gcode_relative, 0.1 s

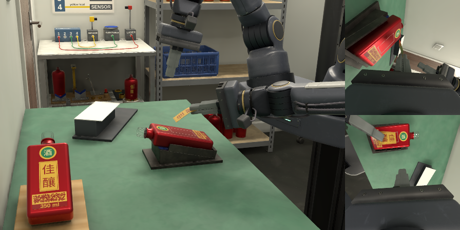R 501 -60 1031, 23 -6 -97, 94 -24 24, 0. L 483 42 954, 61 -76 -24, 28 -7 96, 0. Base. Camera 1059 929 1291, -47 -82 -32, -87 49 2

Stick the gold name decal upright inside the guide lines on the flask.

T1 G91 G1 X9.6 Y17.2 Z-10.3 A0.0 B0.0 C0.0 S0.4
T2 G91 G1 X1.1 Y0.3 Z-8.1 A0.0 B0.1 C0.2 S0.0
